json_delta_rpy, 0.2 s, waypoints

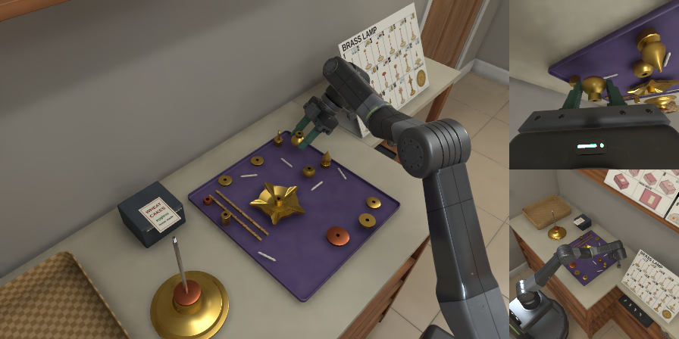R 706 -279 56, 33 52 -79, -84 54 0, 45. Base. Camera 265 489 835, 43 -54 -72, -78 -63 1

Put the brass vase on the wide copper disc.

{"arm": {"position": {"x": -3.3, "y": 35.9, "z": 40.0}, "rotation": {"roll": 0.1, "pitch": 0.2, "yaw": 0.1}, "grip": 0.32}, "base": {"forward": -0.2, "left": -0.4, "turn_left": 0.0}}
